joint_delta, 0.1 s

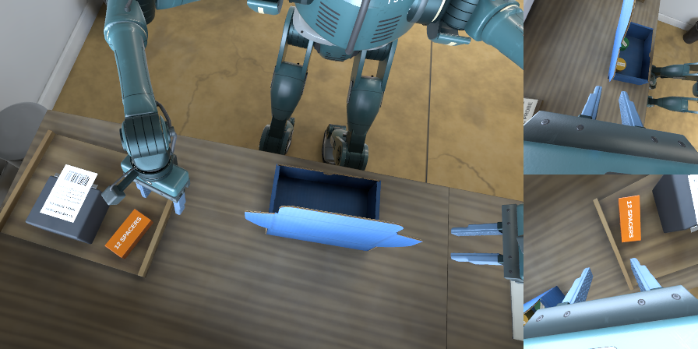R joints 111 45 -108 75 -83 83 -137, 585 -324 128, 20 -5 -98, -26 -96 -1, 69. L joints 106 35 -90 49 128 -96 -68, 584 220 224, -2 -57 -82, -100 -1 4, 32. Torso joints 244. Base. Camera 758 -103 828, -35 -5 -93, -19 98 2

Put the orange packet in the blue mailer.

R477469503369499501437500 L500500500500500500500500 B500500500
